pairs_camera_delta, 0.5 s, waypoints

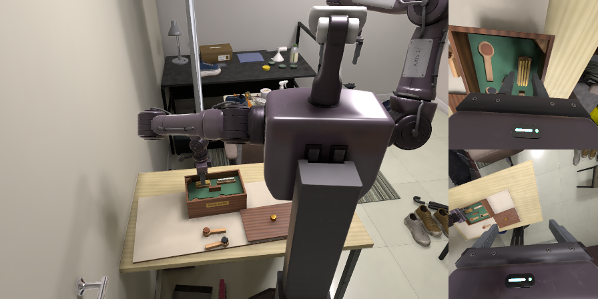R 419 -328 1123, 4 80 59, 99 3 -10, 110. L -101 140 1422, 3 80 60, -15 -59 79, 37. Base. Camera 1878, -3 -80 -60

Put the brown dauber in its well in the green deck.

R: position x=+0 y=+0 z=-1 rotation rx=+0.1 ry=+0.0 rz=+0.0 | L: position x=+19 y=+23 z=-84 rotation rx=-0.1 ry=+0.0 rz=+0.0 grip=+2 | base forward=+0 left=+0 turn_left=+0.0
